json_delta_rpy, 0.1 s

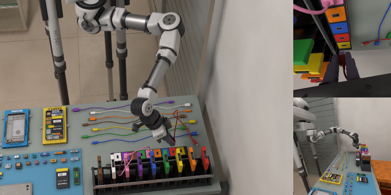R 800 162 140, 23 48 -84, -97 18 -16, 15. Base. Camera 1721 -283 1624, -60 22 -77, 31 95 3

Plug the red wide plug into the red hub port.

{"arm": {"position": {"x": 0.4, "y": 0.2, "z": -9.3}, "rotation": {"roll": 0.0, "pitch": 0.1, "yaw": -0.3}, "grip": 0.07}}
